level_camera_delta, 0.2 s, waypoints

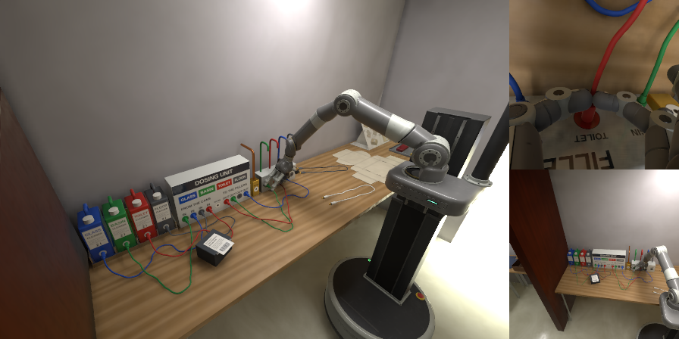R 147 789 1243, -27 96 -3, -72 -22 -66, 0, tips 0 -14 160, 30 94 176, 0 8 161, -30 97 176. Base. Camera 841, -1 48 88, 100 1 0

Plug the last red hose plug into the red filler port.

R492492511502500502501t500520485i500499500m500472478r500500500 B500500499
